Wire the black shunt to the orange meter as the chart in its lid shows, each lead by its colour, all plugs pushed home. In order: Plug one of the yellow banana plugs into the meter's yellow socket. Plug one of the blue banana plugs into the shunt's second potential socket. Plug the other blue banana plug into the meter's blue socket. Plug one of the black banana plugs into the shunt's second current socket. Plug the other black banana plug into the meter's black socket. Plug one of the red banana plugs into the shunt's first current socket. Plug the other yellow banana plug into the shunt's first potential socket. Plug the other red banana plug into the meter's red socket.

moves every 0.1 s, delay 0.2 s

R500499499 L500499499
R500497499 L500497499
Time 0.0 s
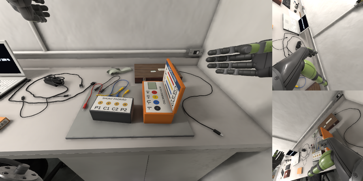C539 R548520307402513515519542589096t515488623i521606624m504606625r487607622l472604602e625565247 L443495347535511593591471469096t515512623i521394624m504394625r487393622l472396602e388506260

R500491500e500492500 L500491499e500492500
R500484500e500484499 L500484500e500483500
R501477499e500478500 L500477500e500478500
R501474499e499476502 L501473499e501477499
R500474500e499476502 L501474499e502477499
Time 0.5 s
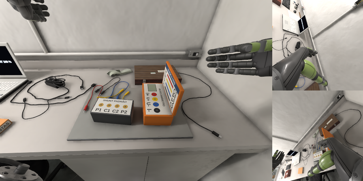C539 R548520307402513515519542589096t515488623i521606624m504606625r487607622l472604602e625566247 L443495347535511593591471469096t515512623i521394624m504394625r487393622l472396602e388507260

R500478500e500479501 L500478499e500479500
R500479499e500480500 L499479499e499480500
R500479499e500480499 L500479499e500480500
R500480499e500480499 L500480499e500480500
R500480499e500480500 L500479499e500480500
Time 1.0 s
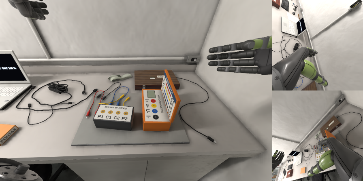C539 R548518307402513515519542589096t515488623i521606624m504606625r487607622l472604602e624565248 L443493347535511593591471469096t515512623i521394624m504394625r487393622l472396602e389506260

R500481499e500482499 L500481499e499481501
R500487499e501486497 L500488499e498485502
hold
hold
hold
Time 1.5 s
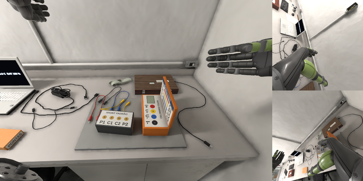C539 R548520307402513515519542589096t515488623i521606624m504606625r487607622l472604602e624565247 L443495347535511593591471469096t515512623i521394624m504394625r487393622l472396602e388506260

hold
hold
B500501498
B498504490
B494510476
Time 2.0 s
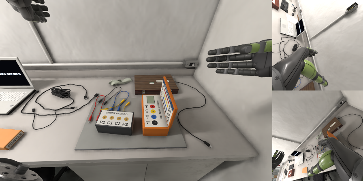C539 R548520307402513515519542589096t515488623i521606624m504606625r487607622l472604602e625565247 L443495347535511593591471469096t515512623i521394624m504394625r487393622l472396602e388506260

B491516461
B488521448
L495499498 B486525439
B485528433
B485530430
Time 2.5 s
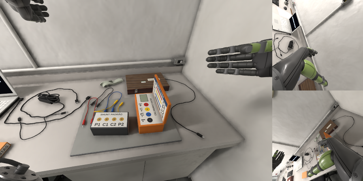C539 R548520307402513515519542589096t515488623i521606624m504606625r487607622l472604602e625565250 L443495347535511593591471469096t515512623i521394624m504394625r487393622l472396602e388506258

B486529430
B487527434
B488524442
B490519453
B492514465
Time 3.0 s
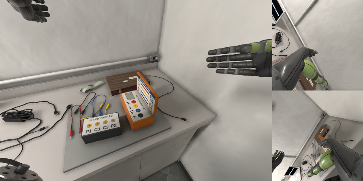C539 R548520307402513515519542589096t515488623i521606624m504606625r487607622l472604602e626565250 L443495347535511593591471469096t515512623i521394624m504394625r487393622l472396602e389506258

B495508480
R503500499
hold
hold
hold
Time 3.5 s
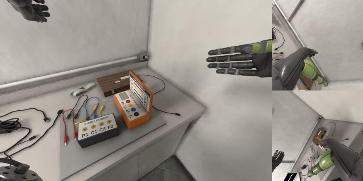C539 R548520307402513515519542589096t515488623i521606624m504606625r487607622l472604602e625565247 L444495347535511593591471469096t515512623i521394624m504394625r487393622l472396602e389506261

hold
hold
hold
hold
hold
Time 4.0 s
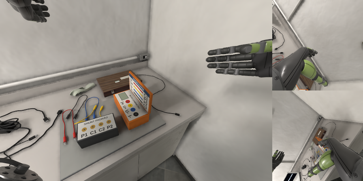C539 R548520307402513515519542589096t515488623i521606624m504606625r487607622l472604602e625565247 L443495347535511593591471469096t515512623i521394624m504394625r487393622l472396602e388506260

hold
Li499500500m500504500
Li498500500m500524497r500516501l500505502
Li496500500m501550480r500543492l502529507
Li495500500m502555456r502562465l506558491
